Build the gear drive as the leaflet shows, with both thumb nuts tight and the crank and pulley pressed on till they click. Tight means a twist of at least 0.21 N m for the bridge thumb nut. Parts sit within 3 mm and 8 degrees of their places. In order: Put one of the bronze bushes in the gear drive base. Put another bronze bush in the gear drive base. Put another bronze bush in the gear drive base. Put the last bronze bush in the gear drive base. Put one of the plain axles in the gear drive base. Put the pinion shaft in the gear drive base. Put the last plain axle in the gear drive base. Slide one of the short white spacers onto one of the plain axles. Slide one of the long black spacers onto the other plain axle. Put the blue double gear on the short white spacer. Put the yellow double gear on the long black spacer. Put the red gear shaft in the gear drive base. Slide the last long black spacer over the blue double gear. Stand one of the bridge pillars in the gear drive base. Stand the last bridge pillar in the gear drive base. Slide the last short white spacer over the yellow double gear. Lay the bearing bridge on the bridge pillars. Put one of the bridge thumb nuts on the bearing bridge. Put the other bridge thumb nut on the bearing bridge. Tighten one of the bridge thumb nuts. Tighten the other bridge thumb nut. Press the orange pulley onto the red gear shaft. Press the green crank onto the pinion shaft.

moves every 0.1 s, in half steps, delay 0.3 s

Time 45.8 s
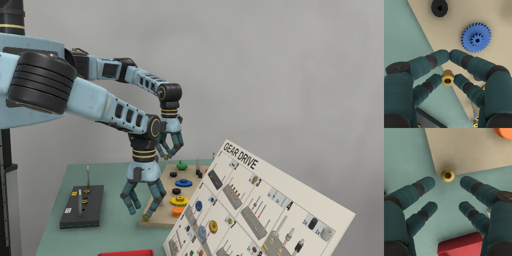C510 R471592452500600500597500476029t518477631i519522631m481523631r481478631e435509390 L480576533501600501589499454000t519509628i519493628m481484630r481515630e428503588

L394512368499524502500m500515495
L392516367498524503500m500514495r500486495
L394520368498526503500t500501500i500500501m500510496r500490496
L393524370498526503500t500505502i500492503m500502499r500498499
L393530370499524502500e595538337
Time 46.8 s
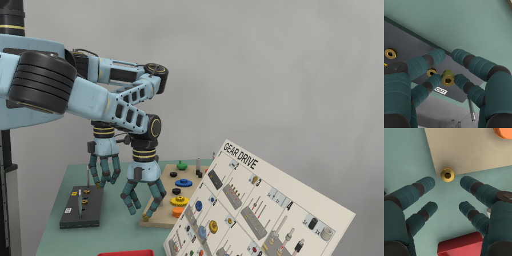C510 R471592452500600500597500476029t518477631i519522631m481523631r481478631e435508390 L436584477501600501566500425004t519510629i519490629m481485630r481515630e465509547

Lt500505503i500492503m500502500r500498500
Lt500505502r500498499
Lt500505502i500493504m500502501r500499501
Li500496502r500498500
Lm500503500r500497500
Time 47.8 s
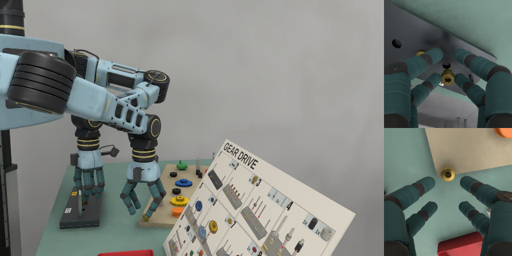C510 R471592452500600500597500476029t518477631i519522631m481523631r481478631e435508390 L430590470500600500562500422012t519514631i519486631m481484632r481516632e468515532

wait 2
L496510499m500505498r500494498
L493520500m500506498
L493528500
L494526501m500506498r500494498
L497520501r500493498
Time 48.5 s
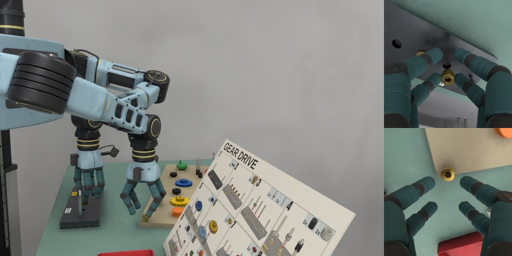C510 R471592452500600500597500476029t518477631i519522631m481523631r481478631e435508390 L430590470500600500563500422012t519514631i519486631m481484632r481516632e468516532

L497514501m500507497
L497510501
L497508501r500493497
Lm500507497r500492497
hold
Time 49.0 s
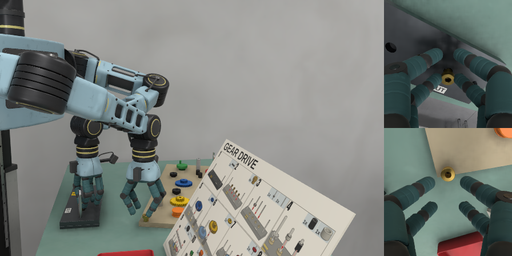C510 R471592452500600500597500476029t518477631i519522631m481522631r481478631e435508390 L429596470500600500563500422012t519514631i519486631m481485632r481515632e467518532

Lm500508497
Lr500491497
hold
R497500501
R497508501 L500502500r500491496
R497516501 L498506499t500506500i500494500m500502498r500497497
R498526499 Lt500507500i500492500m500499498r500500497
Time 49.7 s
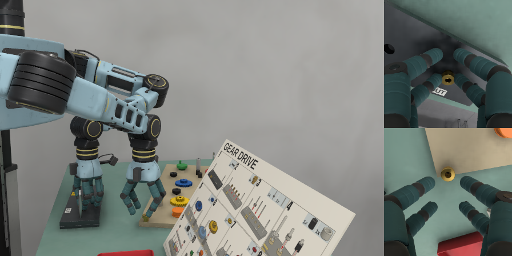C510 R471592452500600500597500476029t518477631i519522631m481523631r481478631e435508390 L429597470500600500563500422012t519514631i519486631m481485631r481515632e467519532

R500530500t500505500i500495500m500495500r500505500 Lt500506500m500499498r500501497
R498526499 Lm500498499r500501499
R497516501t500505500i500495500m500495500r500505500 Lm500498500r500502500
R498506499498500499500t500505500i500495500m500495500r500505500 Lt500501500m500497501r500503501
Rt500502500i500497499m500497499r500503499 L499496502m500497501r500504502
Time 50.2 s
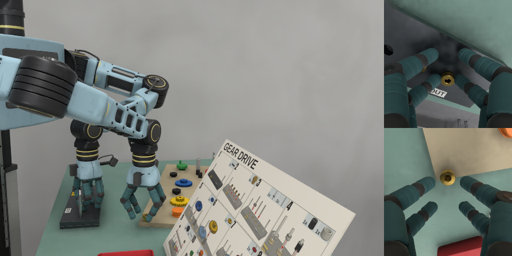C510 R471596452500600500597500476027t518478631i519521631m481522631r481479631e435511391 L429598470500600500563500422024t519520631i519480631m481483630r481516629e467520531

Rt500505498i500491497m500492497r500509497 L499480502m500497501r500504502
Rt500509496i500486494m500487494r500513494 L499460502
Rt500510496i500484493m500486494r500514494 L498434499
Ri500484493m500490496 L498416499t500496500i500504500m500503500r500497500
Ri500484494r500506498 L498404499t500497499i500505499m500504499r500495499
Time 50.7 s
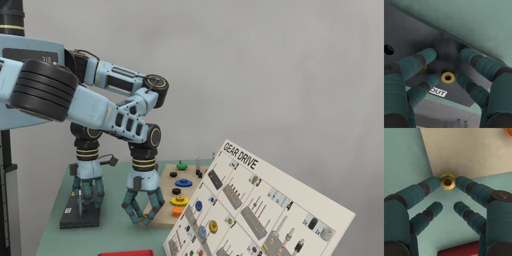C510 R471598452500600500597500476015t518484631i519516631m481514630r481486630e435512392 L429597470500600500562500422027t519522631i519478631m481480630r481520631e467519532

R497498501m500494498 L507404507t500497500i500504500m500503500r500497500
R497494501 L544422532502504501500t500497499i500505499m500504499r500495499
R497492501 L584444561502508501500t500501500i500499500m500499500r500501500e476444614
L615466583502510501500t500497499i500506498m500505499r500494498
R499496502 L625478594500510500500t500501501i500499501m500498501r500501501
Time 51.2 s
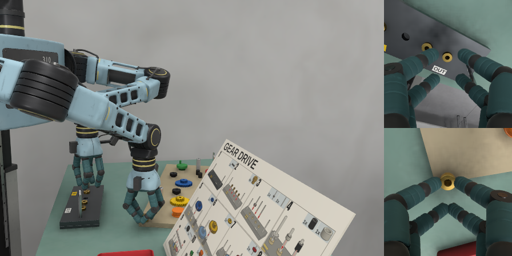C510 R471598452500600500597500476013t518485630i519515631m481506627r481494627e435512392 L429579470500600499563499422021t519519631i519482631m481482630r481518631e468511534

L627486598500510500500t500497500i500505499m500504499r500495499
R498494499 L629490599501512498500t500501501i500497501m500498501r500503501
R496478499500498500500 L628494601501512498500
R487460505500490500500 L624494603503512499500
R460450526500464500500 L620496608501512498500
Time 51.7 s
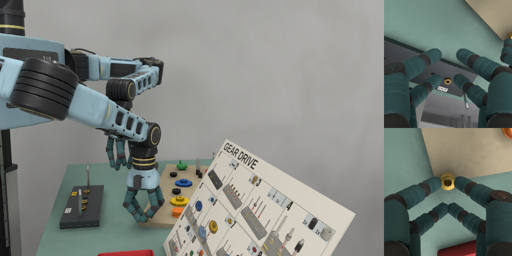C510 R471597452500600500597500476013t518485630i519515631m481506628r481494628e435511392 L452571486499600499557500418016t519517631i519485630m481484630r481515630e459502561

R430450550500434500500 L617498613501512498500
R409462567500414500500 L614500618501512498500
R400474573499406502500 L609500622502512497500
R399486574501404503500 L602502627502514497500
R398492573501404503500 L597502631502514497500
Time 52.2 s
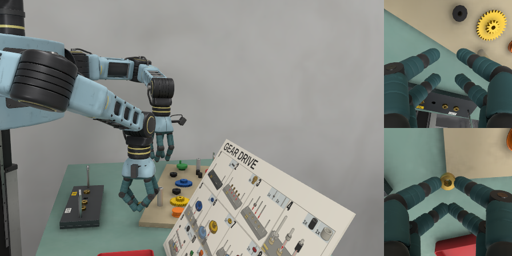C510 R468591455500600500599500488013t518485630i519515631m481506628r481494628e436507391 L476570506499600499550500414019t519518631i519483631m481483631r481517631e446502577

R398498573501404503500 L591504634501514498500e493496507
R399504572500406500500 L586506637501514498500
R400512573502406501500 L578508642502514497500
R403520569502410501500 L573510646504514498500
R421532556502426501500 L567514647504514498500
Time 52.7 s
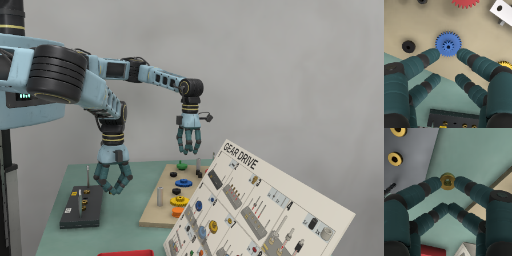C510 R445586472500600500579500561013t518485630i519515631m481506628r481494628e438505401 L501571536499600499541499409019t519518631i519483631m481483631r481517631e441502581

R445540538500448500500 L560520644504514498500
R470532519 L550528623502512497500
R486518507502490501500 L534532596502508497500
R496504499502498501500 L520524557
L507512526504502498500
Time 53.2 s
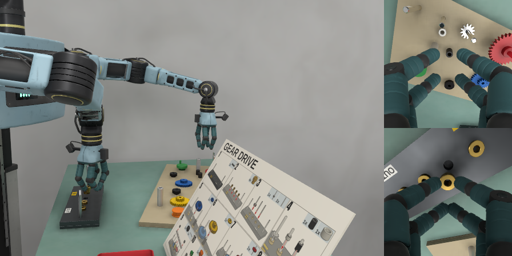C510 R427591486500600500530500595013t518485630i519515631m481506628r481494628e438508416 L518574567498600499531499405019t519518631i519483631m481483631r481517631e444503578

hold
hold
hold
R499504497503500499500
R499510497
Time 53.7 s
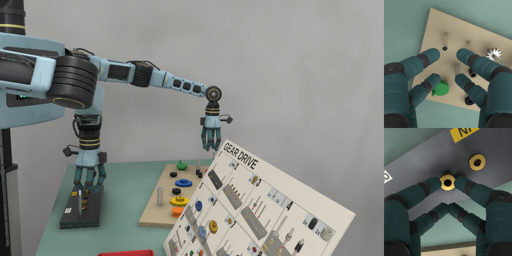C510 R425594487500600500526500597013t518485630i519515631m481506628r481494628e438509417 L523578579499600499527500404019t519518631i519483631m481483631r481517631e448505574

R501512496503500499500
R499510497
R498508499
R497508498501500498500
hold
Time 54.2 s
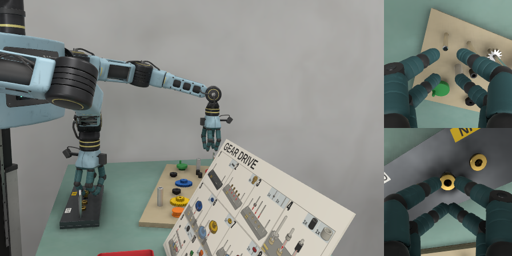C510 R425595487500600501526499597013t518485630i519515631m481506628r481494628e438510417 L523578579499600500527500404019t519518631i519483631m481483631r481517631e448505574

hold
hold
R498502499 L494510501
R497504501t500507498i500488495m500495498r500505498 L494524506
R497504501t500502499i500496498m500498499r500502499 L494540506
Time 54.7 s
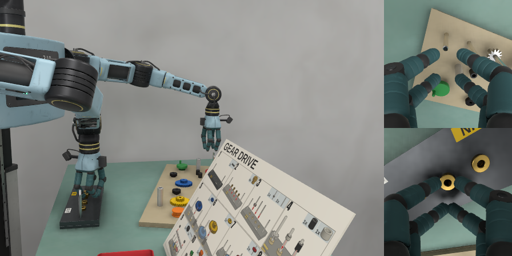C510 R425597486501600502526498597013t518485630i519515631m481506628r481494628e438510417 L523578579500600500527500404019t519518631i519483631m481483631r481517631e448505574

Rt500499500i500501500m500501500r500499500 L493546503t500495500i500504500m500505500r500496500
Rt500497500i500503500m500503500r500497500 L496536499
Rt500495500i500505500m500505500r500495500 L497520498t500494500i500504500m500505500r500496500
L497506498501500498500t500495500i500504500m500505500r500496500
R497496498t500502500i500499500m500504501r500496501 L497500498t500497500i500504500r500496500
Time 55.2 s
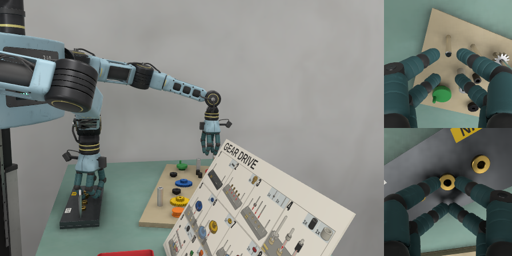C510 R425597487501600502526498597015t518484630i519515631m481507628r481493628e438511417 L522583580499600500527500404019t519518631i519483631m481483631r481517631e449507573

R499476497i500498500m500504502r500495502 Lt500497499i500504499m500504499r500496499
R501450496500502500500m500505502r500495502 Lt500493497i500510496m500509496r500490496
R510410485501510503500t500500501m500504502r500496502 Lt500489495i500515493m500514493r500486493
R518382469501518503500m500503502
R534368446501532506500r500498501
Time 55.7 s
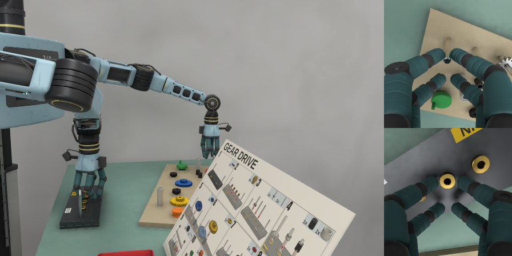C510 R425596487501600502526498597020t518482630i519518631m481513629r481487629e438510417 L522587580500600500527500404006t519510631i519488631m481490631r481511631e449509573

R548372429501542506500 Li500515493m500511495
R558382414503554507500m500501500 L497492498r500490495
R568394403503560507500 L497488498
R573404395503566509500 L496472499
R576414387503570509500 L496454499
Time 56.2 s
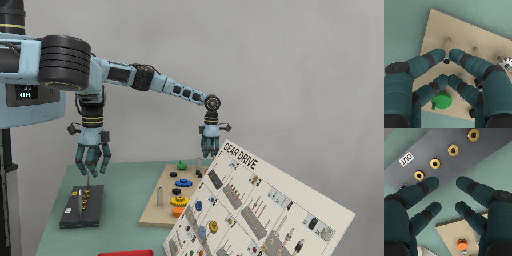C510 R430576481499600503538498593019t518482631i519517631m481517631r481483631e438498403 L522587580500600500527500404003t519508630i519489630m481494629r481506629e449509573

R578422384506572509500 L496432499e492470512
R581430381507574507500 L497414498
R583436377508576506500 L497404498
R584440376508578506500 L494402491
R585446374508578503500e442486436 L479412457
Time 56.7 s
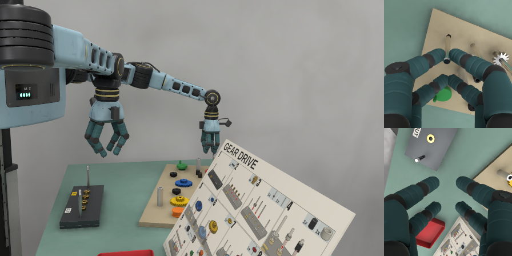C510 R447553457495600509579498562019t518482631i519517631m481518631r481483631e430491378 L522581580500600500527500404003t519508630i519489630m481495629r481506629e447506575

R585450374509578501500 L461426415
R586454372510580500500 L444446380
R584456371510580500500 L433462363
R586460370511580498500 L429476355
R587464371509580497500 L424482355
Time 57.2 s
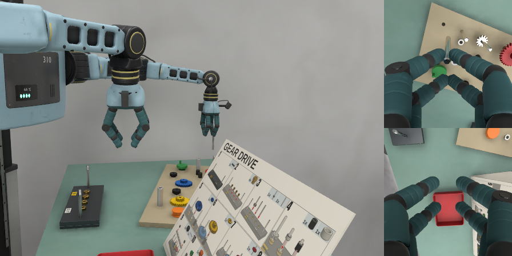C510 R465540431499598518600499509019t518482631i519517631m481518631r481483631e417488362 L520562574501600501527500404003t519508630i519489630m481495629r481506629e442500579

R587468371509582494500 L421486355
R587472371507582493500 L418488358
R587476371507582490500e499492502 L414492360e519490486
R588478369507582490500e506490509 L410494362
R588484369505584489500 L406494364
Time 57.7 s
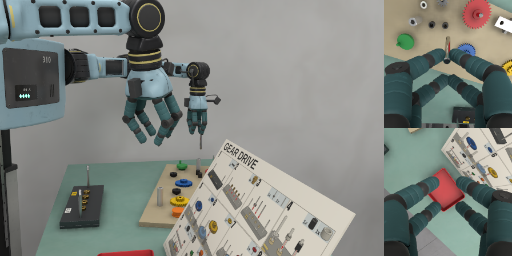C510 R483532407510597523590500457019t518482631i519517631m481518631r481483631e410488356 L507556548501600501527501404003t519508630i519489630m481495629r481506629e438499582

R586490372503582488500 L402496366
R574502391502570489500 L397496370
R558510414500556490500 L393498372
R535512449498534492500 L388498376
R515506474499518494500 L386500380e567482422
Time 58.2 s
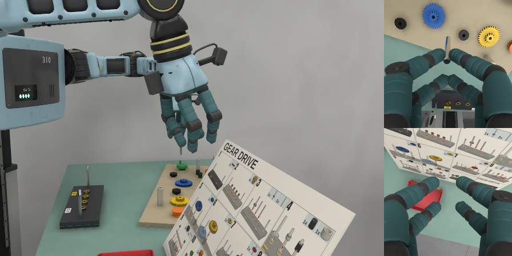C510 R502527379528595517550501413019t518482631i519517631m481518631r481483631e412487358 L488554518501600501527501404003t519508630i519489630m481495629r481506629e443497579

R503502492 L382500382e569478409
L380502385e568478392
L377504388e564480377
L376504390e558488361
L374506393e545490347
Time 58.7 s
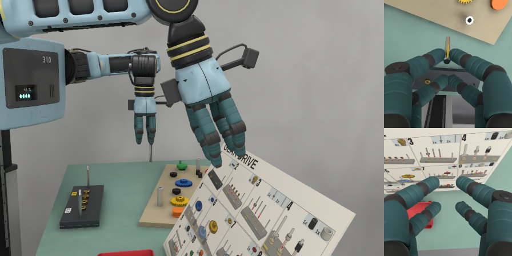C510 R512529365536593508520500402019t518482631i519517631m481518631r481483631e416488361 L463554489501600501527501404003t519508630i519489630m481495629r481506629e456494564

L371506394
L370508396
L369510397
L368516399
L374528405
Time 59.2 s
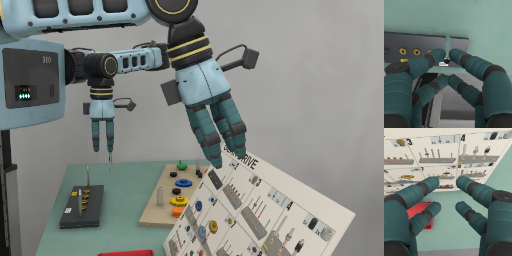C510 R512529365537593508520500402019t518482631i519517631m481518631r481483631e416488361 L440555468501600501527501404003t519508630i519489630m481495629r481506629e468490534

L406556432
L445584463
L476590489
L490578500
L496548502
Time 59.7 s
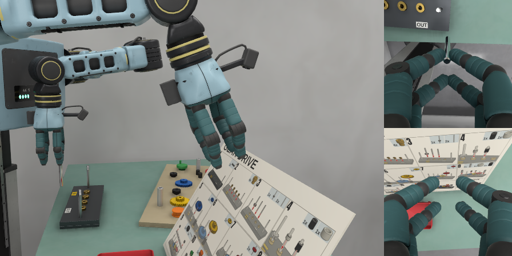C510 R512529364537593508520500402019t518482631i519517631m481518631r481483631e416488361 L412560445501600502527501404003t519508630i519489630m481495629r481506629e464491498

L496524502
hold
hold
hold
hold
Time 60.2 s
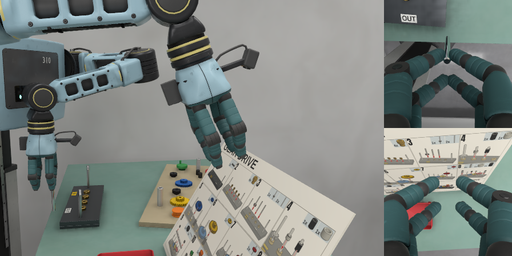C510 R512529365537593508520500402019t518482631i519517631m481518631r481483631e416488361 L410574443500600501527501404003t519508630i519489630m481495629r481506629e462498493

hold
R497498505
L498498503
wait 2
R499498504
hold
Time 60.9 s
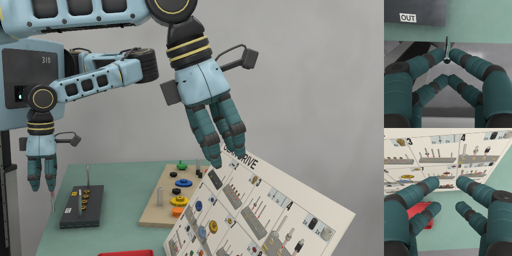C510 R512529365537593508520500402019t518482631i519517631m481518631r481483631e416488361 L409575443500600500527500404003t519508630i519489630m481495629r481506629e462498494

Li500516493
B500500501
B500499507
B500498515
B501497524
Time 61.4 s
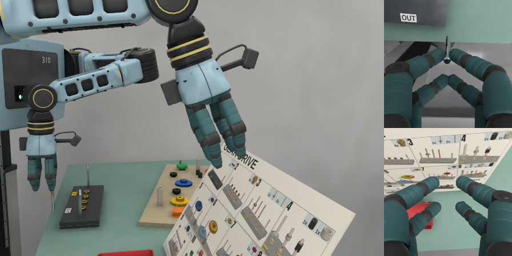C510 R512529365537593508520500402019t518482631i519517631m481518631r481483631e416488361 L410574443500600500527500404003t519508630i519490630m481495629r481506629e462498494

R498498503 B501496532
B501494540
B501493548
B502493555
B502492561
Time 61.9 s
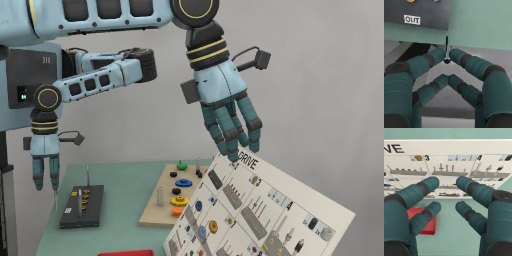C510 R520529375536593511528500404019t518482631i519517631m481518631r481483631e423488363 L412574445500600500535500406002t519508630i519490630m481495629r481506629e461498498

B502491567
B503490572
B503490576
B503489580
B503489583
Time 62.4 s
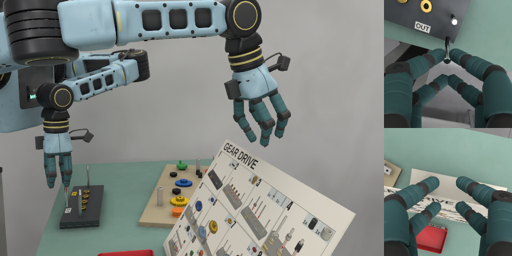C510 R536529401533593517545500411019t518482631i519517631m481518631r481483631e444488373 L416574450500600500552500414002t519508630i519490630m481495629r481506629e453498512

B503489585
B503489587
Lt500492497m500510495r500490496 B503488588
B503488587
B503489585
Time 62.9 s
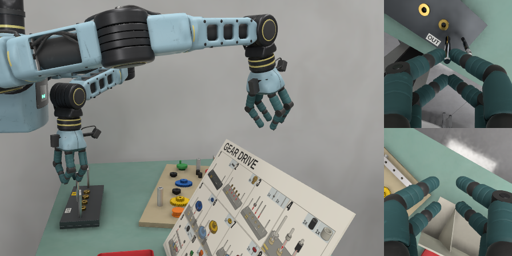C510 R550529452526593527571500430019t518482631i519517631m481518631r481483631e470488393 L421574460500600500576501435002t519508630i519490630m481495629r481506629e439498529

Li500514494m500509496r500491496 B503489583
Lt500493497i500512494m500508496r500492496 B503489581
Li500511495m500507497r500493497 B502490577
Lt500494498m500506497r500494497 B502491573
Li500510496r500495498 B502491567
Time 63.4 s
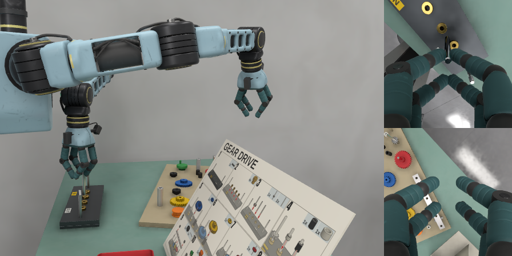C510 R548529502517593533589500455019t518482631i519517631m481518631r481483631e490488422 L423574470500600500592500462003t519509631i519490630m481495629r481506629e418498542

Lt500495498m500505498 B502491562
Li500509496r500496498 B502492555
Lt500495498i500508496m500504498 B502494548
Lt500496499i500507497m500503499r500497499 B501495541
B501496534
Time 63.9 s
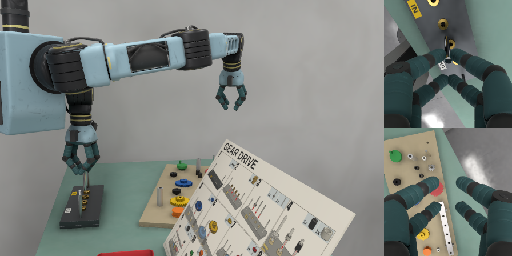C510 R535529541508593536598500478019t518482631i519517631m481518631r481483631e499488449 L422574479500600500599500486003t519509631i519490630m481494629r481507629e399498547

Lt500495498 B501496525
Lt500496498m500503499r500498499 B500498516
Lt500497499i500504499m500501500r500500499 B500499508
hold
Lt500496499i500505498m500502499r500498500
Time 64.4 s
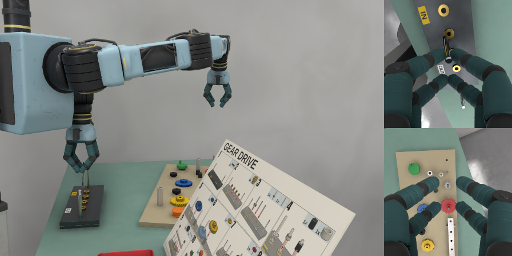C510 R526529558504593537600500490019t518482631i519517631m481518631r481483631e501488465 L420574483500600500600500498004t519510631i519490630m481494630r481507630e388498548

Lr500498500
Lt500497499m500501499r500499500
Lt500498499i500504498m500499500
Li500503499r500501500
Lt500499499i500502499m500499500
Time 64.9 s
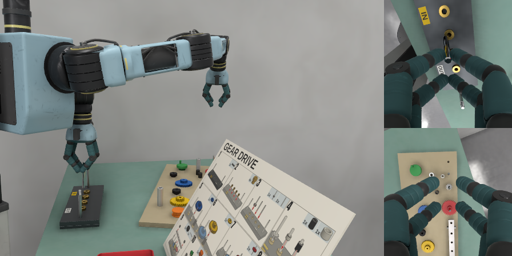C510 R525529560503593537600500492019t518482631i519517631m481518631r481483631e501488466 L420574483500600500600500499004t519509631i519489631m481494630r481508630e387498548

Lt500498499i500503499
Lt500496498i500505498m500503499r500498499
Lt500493497i500510496m500507497r500493497
Lt500492497i500513495m500509496r500491496
Lt500491497i500514494m500510496r500490496
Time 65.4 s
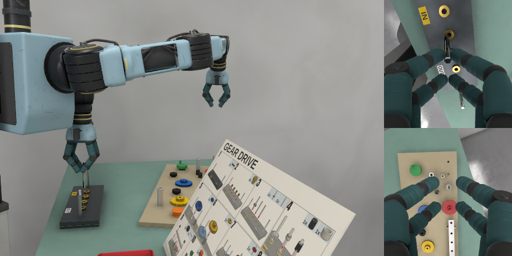C510 R525529560503593537600500492019t518482631i519517631m481518631r481483631e501488466 L420574483500600500600500499005t519510631i519489631m481492630r481508630e387498548

R497508498 L498502499t500492497i500513494m500509496r500491496
R497536501 L498514499499500497500t500493497i500511495m500507497r500493497
R497574501 L499524497501500496500t500495498i500509496m500504498r500495498
R499614502 L499528497t500496498i500507497m500502499r500497499
R500644500 L498526499502500497500t500497498i500506497m500501499r500499499
